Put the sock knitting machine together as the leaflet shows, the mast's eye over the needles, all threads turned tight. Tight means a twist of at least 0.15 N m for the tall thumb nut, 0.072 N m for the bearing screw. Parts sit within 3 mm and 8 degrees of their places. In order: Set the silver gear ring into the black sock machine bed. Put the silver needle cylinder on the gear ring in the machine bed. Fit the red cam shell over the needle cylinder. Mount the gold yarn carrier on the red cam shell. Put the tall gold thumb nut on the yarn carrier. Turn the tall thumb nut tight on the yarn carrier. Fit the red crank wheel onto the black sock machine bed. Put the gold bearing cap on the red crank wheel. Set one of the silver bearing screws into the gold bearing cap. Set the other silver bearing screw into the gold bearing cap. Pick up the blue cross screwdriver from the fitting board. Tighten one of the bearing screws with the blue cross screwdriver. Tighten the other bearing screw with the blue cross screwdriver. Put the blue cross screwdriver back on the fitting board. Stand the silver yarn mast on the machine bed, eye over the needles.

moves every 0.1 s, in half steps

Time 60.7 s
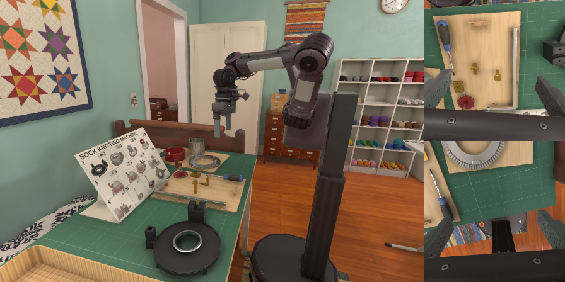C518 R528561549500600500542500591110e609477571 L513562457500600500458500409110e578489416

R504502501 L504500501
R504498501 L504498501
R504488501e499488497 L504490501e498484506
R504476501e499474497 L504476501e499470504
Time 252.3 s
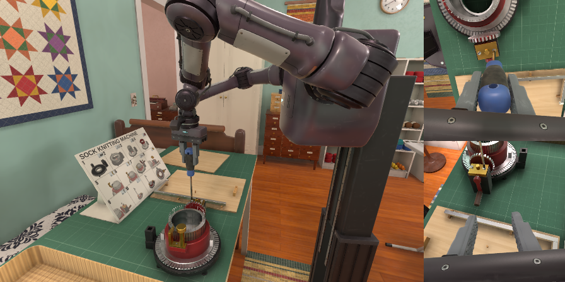C518 R474585465504564424400500494044e543510523 L483576414501600500415500553033e497475348

L501508496499620502500e514470519
L501508496499620502500e516468519
L500508496499618502500e517468522
L501508496499618502500e519468523
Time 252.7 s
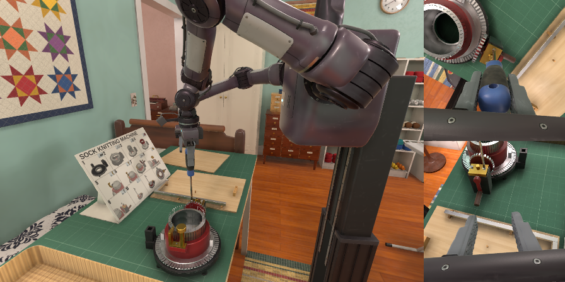C518 R474585465504564424400500494044e543510523 L483576414501600500489500599033e500468351

L501508496501618503500e519468523
L501508496501618503500e520470525
L501508498501618503500e522472526
L501508498501618503500e519478523
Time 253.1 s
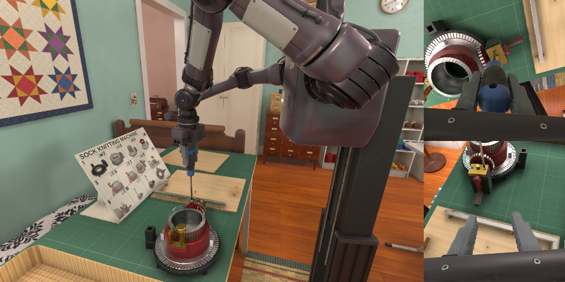C518 R474586465504564424400500494044e543510523 L483576414501600501570499571033e504461356

L501508498501618503500e508490512
L501508496501620503500e504496506
L501508496501620503500e503498503
L501508496501618503500e500502500
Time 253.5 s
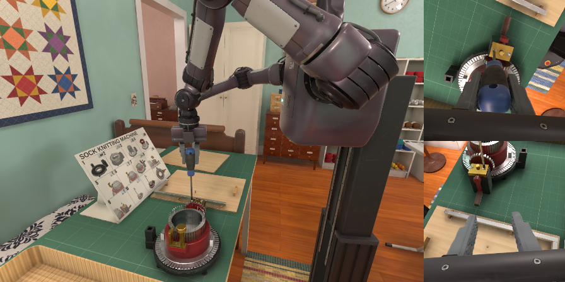C518 R474586465504564424400500494044e543510523 L483576414500600500599500490033e506460357

L501508496501618503500e499500502
L500506496502618501500e503496503
L501500496502618501500e504496501
L501494498501610503500
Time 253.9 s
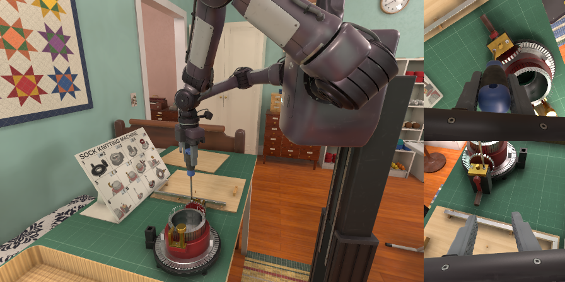C518 R474586465504564424400500494044e543510523 L483576414501600501555500416033e506459357

L501492498501568503500
L503494499501524503500
L506500496500504500500
hold
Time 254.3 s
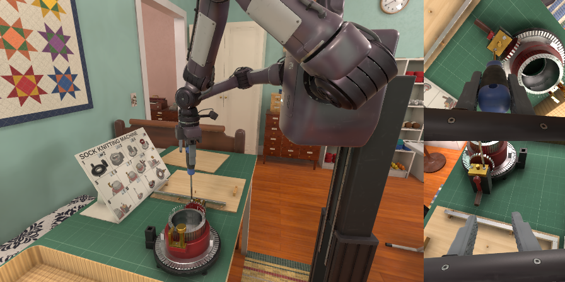C518 R474585465504564424400500494044e543510523 L483575414500600501537501407033e508457358

hold
L499504497500450500500e474530479
L501506498500400500500
L501506496500384500500
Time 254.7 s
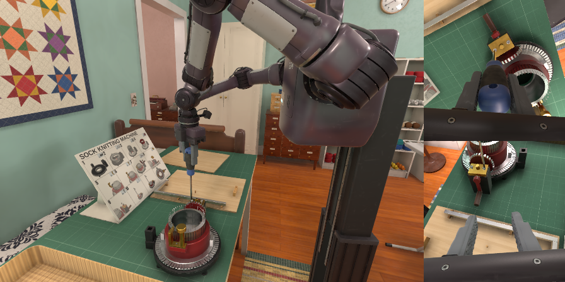C518 R474586465504564424400500494044e543510523 L483576414501600501576500435033e504462354

L501502498500386500500
L501502498500384500500
L501502498500384500500
L501502498500384500500
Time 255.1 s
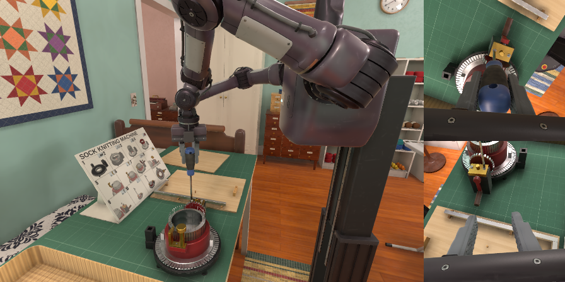C518 R474585465504564424400500494044e543510523 L483576414501600501598499519033e499470350

L501502496500384500500
L500502496500384500500e488526491
L500502496500384500500
L501502496499384502500e493518497
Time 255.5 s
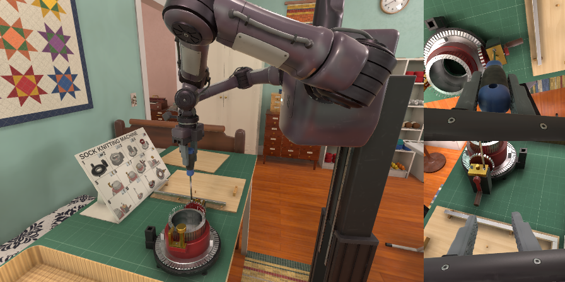C518 R474585465504564424400500494044e543510523 L482576414501600501547499588033e496476346

L501502496499384502500
L501502496499386502500e494520500
L501502496500384500500
L501502496500384500500e496516500
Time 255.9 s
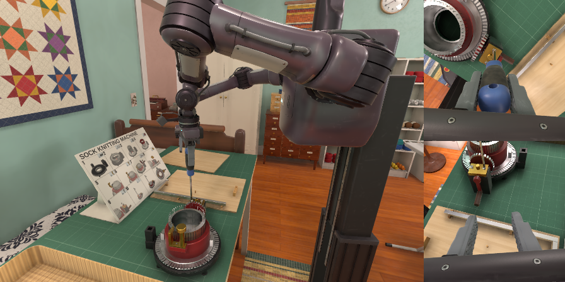C518 R474586465504564424400500494044e543510523 L483576414500600501461500592033e494481344

L501502496500384500500e502494505
L503502497500384500500e502496507
L503502497499384502500e502494507
L503502497499384502500
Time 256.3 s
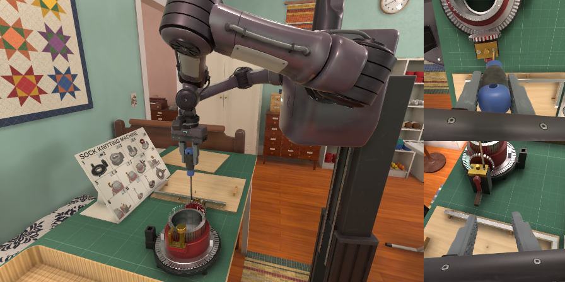C518 R474585465504564424400500494044e543510523 L483576414500600500404500527033e494481345

L503500497500384500500e500498504
L503502497500384500500e502492505
L503502499500386500500e503492508
L503508499500384500500
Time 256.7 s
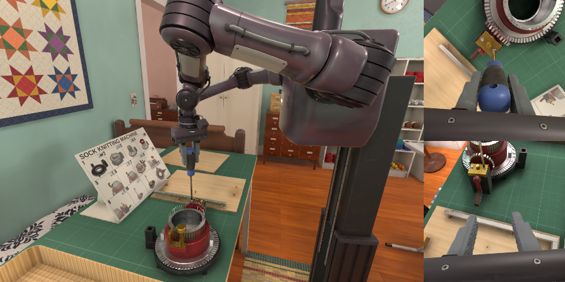C518 R474586465504564424400500494044e543510523 L483576414500600500418500443033e494481345

L503514499500400500500e494520500
L501512496500482500500e499502504
L500512496502572501500e504486506
L500512496502610501500e508476512
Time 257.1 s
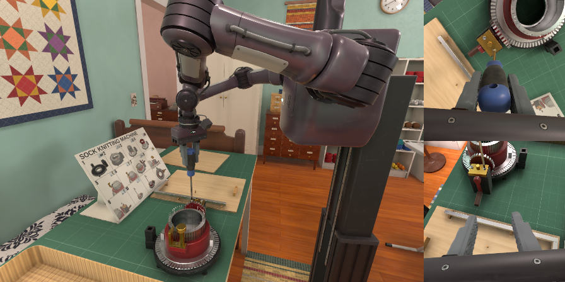C518 R474586465504564424400500494044e543510523 L483576414501600500415501448033e494482345

L501512496499618502500e508476512
L501512496499618502500
L501512496499618502500
L501512496501620503500
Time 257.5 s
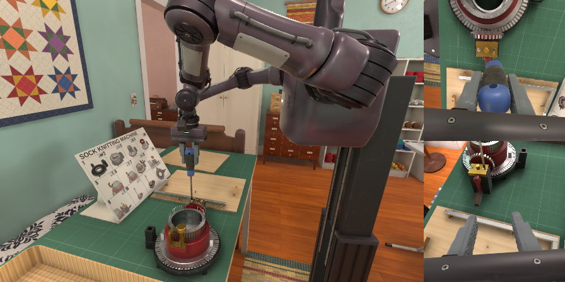C518 R474586465504564424400500494044e543510523 L483576414500600500406500533033e496477347

L501512496501620503500e511472515
L500514496499618502500e513468520
L501514496499618502500e515468521
L501514496499620502500e517470522
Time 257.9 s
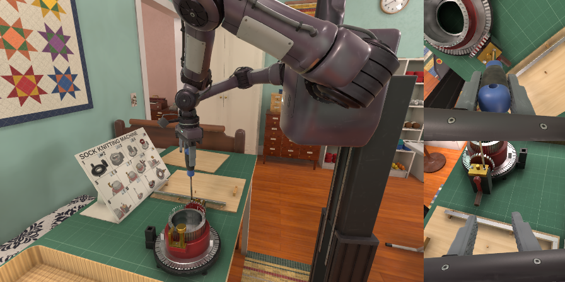C518 R474585465504564424400500494044e543510523 L483576414500600500467500594033e499470350

L501514496499620502500e518472524
L501514496501618503500e518472524
L501514496501620503500e520472525
L501514496501618503500e521474528
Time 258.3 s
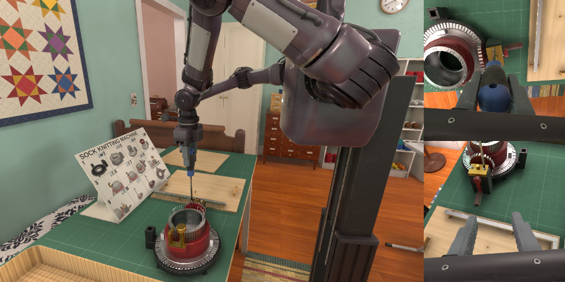C518 R474586465504564424400500494044e543510523 L483576414501600501553499585033e503463355

L501514496499618502500e512486520
L501514496499620502500e503498510
L501514496501620503500e500502504
L501514496501618503500e499502504
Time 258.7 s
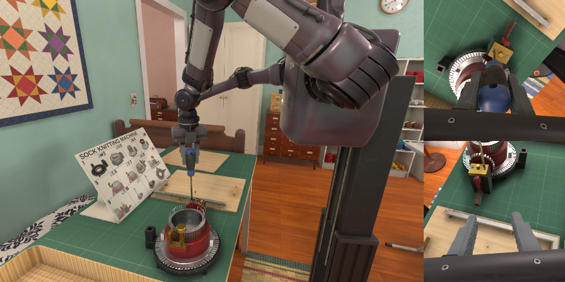C518 R474586465504564424400500494044e543510523 L483576414501600500599499512033e505461357

L501514496501618503500e502500507
L501514496501618503500e500502504
L501512496501620503500e499504502
L501506496501620503500e505494504
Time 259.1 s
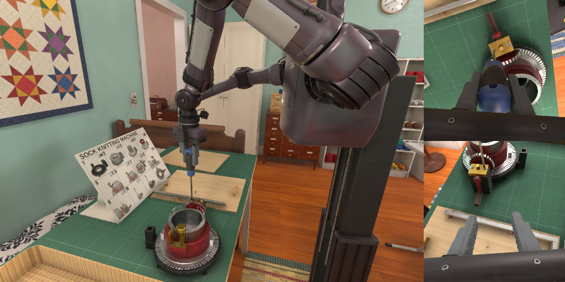C518 R474586465504564424400500494044e543510523 L483576414501600500572500430033e506460357

L501500496502602501500
L501500496502520501500e492508488
L501500498499432502500
L501500498499392502500
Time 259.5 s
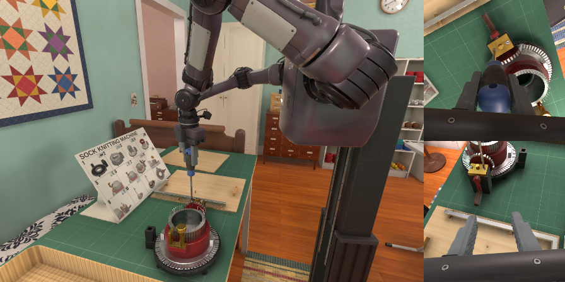C518 R474585465504564424400500494044e543510523 L483576414501600500576499435033e504462356

L500500496501384503500
L500500496501384503500
L499500497502384501500
L499500497500384500500
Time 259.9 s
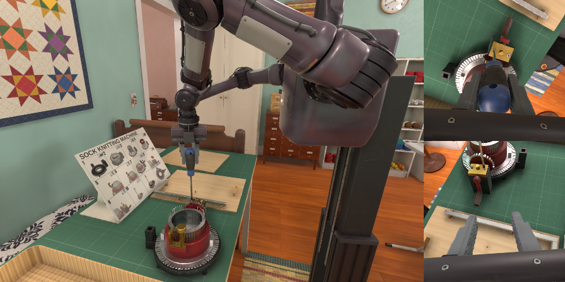C518 R474585465504564424400500494044e543510523 L483576414501600501598499519033e499469350

L501502498499386502500
L501504496499386502500
L501502496499384502500e488526491
L501502496500384500500e493516495
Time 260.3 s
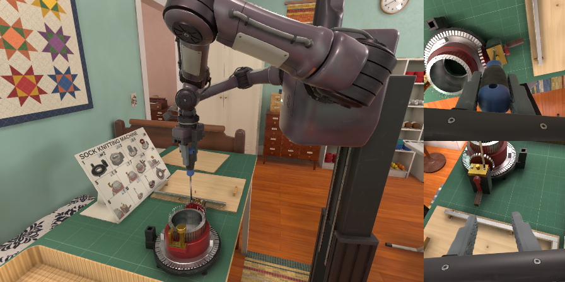C518 R474585465504564424400500494044e543510523 L482576414500600500547500588033e496476347

L501504496500384500500
L503504497499384502500e493520495
L501504496499384502500
L501502496500384500500e498508499
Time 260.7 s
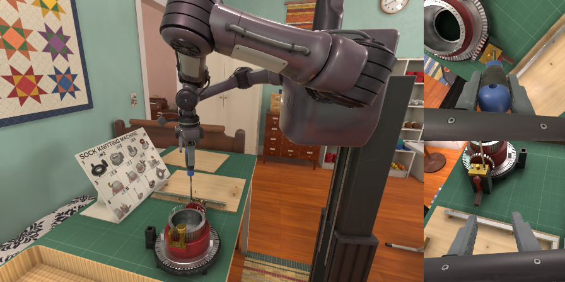C518 R474586465504564424400500494044e543510523 L483576414500600500461500592033e494481345

L502502494500384500500e499502502
L503502497499386502500e502496507
L503502497497384501500e500500506
L503502497498384499500e499504504
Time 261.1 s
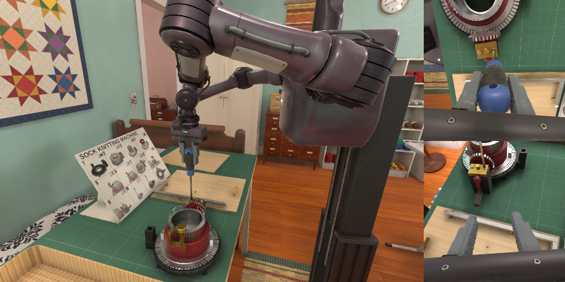C518 R474585465504564424400500494044e543510523 L483576414500600500404500527033e494482344

L503504497500384500500e502492505
L503502497500384500500e502496507
L503502497500384500500e502496507
L503508497500384500500e499504504
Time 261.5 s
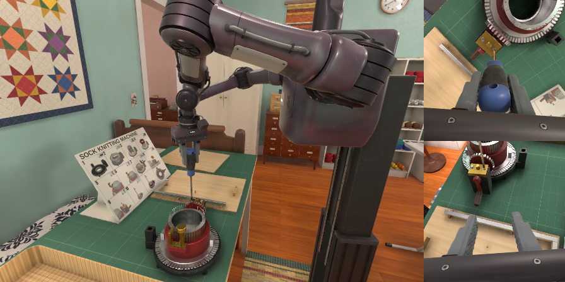C518 R474585465504564424400500494044e543510523 L483576414500600501418501442033e494482345

L501514498500392500500e495520502
L501516498500434500500
L501516496500478500500
L501516496500496500500
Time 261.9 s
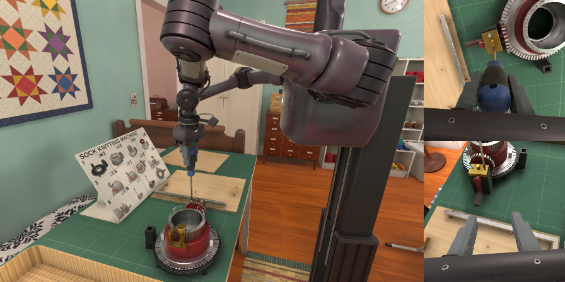C518 R474585465504564424400500494044e543510523 L483576414500600500448500414033e494484344

hold
L501516496500510500500
L501514496502550501500
L501514496501594503500e506478507
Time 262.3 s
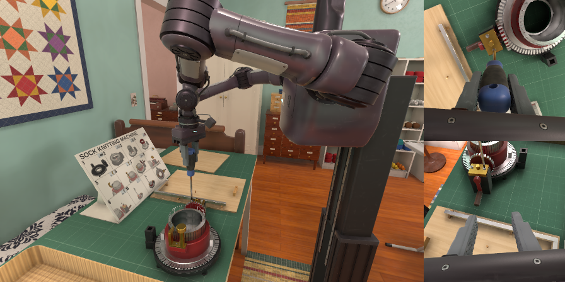C518 R474586465504564424400500494044e543510523 L483576414501600501428501430033e494483344

L501514496501614503500e508470512
L501514496501618503500e509472514
L501514496499620502500e509472514
L501514496499620502500e510472517
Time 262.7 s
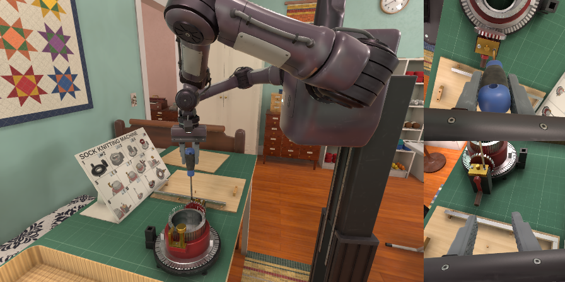C518 R474585465504564424400500494044e543510523 L483576414501600500401501512033e496476347

L501514496499618502500e512472518
L501514496501618503500e514472519
L501514496501620503500e515472521
L501514496499620502500e515472523
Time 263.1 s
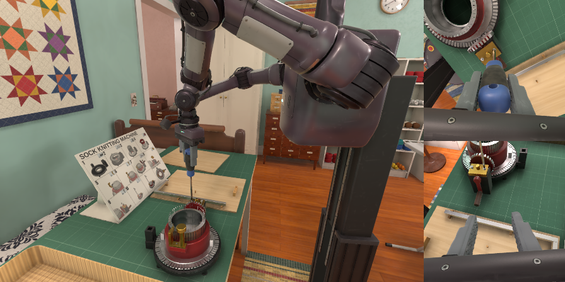C518 R474585465504564424400500494044e543510523 L483576414501600501447500585033e499470350

L501512496499618502500e516472526
L501512496499618502500e519470527
L501512496499618502500e521472528
L501512496501618503500e521474528
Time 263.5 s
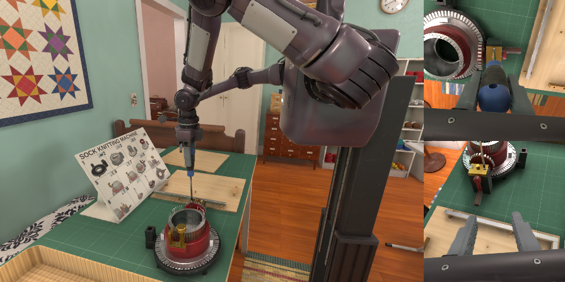C518 R474586465504564424400500494044e543510523 L483576414501600500532499595033e503463355

L501512496501620503500e512486520
L501512496499620502500e499502508
L501512496499618502500e498506506
L500512496501618503500e502500507
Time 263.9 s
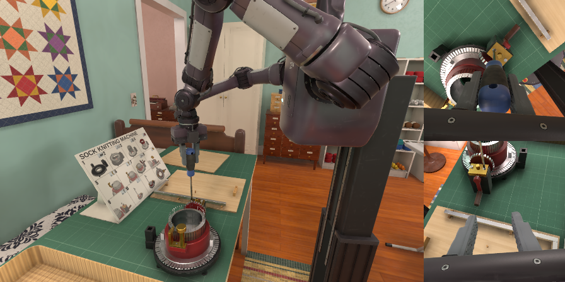C518 R474586465504564424400500494044e543510523 L483576414501600500594499534033e505461357

L501512496501618503500e502500507
L501512496501618503500e500504506
L501512496501618503500e502500507
L501512496501620503500e502500507
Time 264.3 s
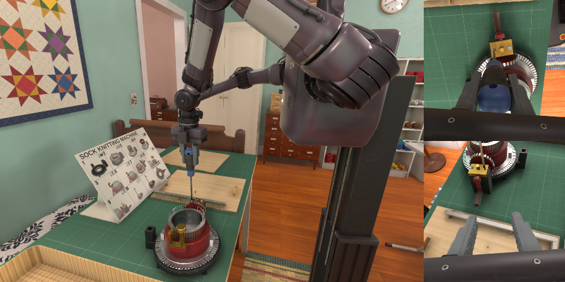C518 R474585465504564424400500494044e543510523 L483576414501600500591499458033e505460357

L501506496501620503500e504496506
L501500496501602503500e506494502
L501498498499518502500
L501498498499430502500
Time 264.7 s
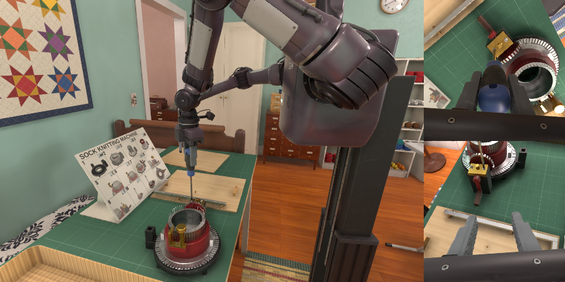C518 R474586465504564424400500494044e543510523 L483576414501600500561499421033e505460357

L501500498499392502500
L501502496501386503500
L501502496502386501500
L499502497500384500500
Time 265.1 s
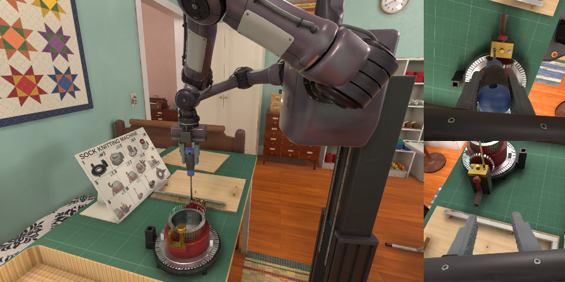C518 R474585465504564424400500494044e543510523 L483576414501600500600500496033e501467351

L498502499500384500500
L501502498499384502500e487526489
L501502496499384502500
L501502496499384502500
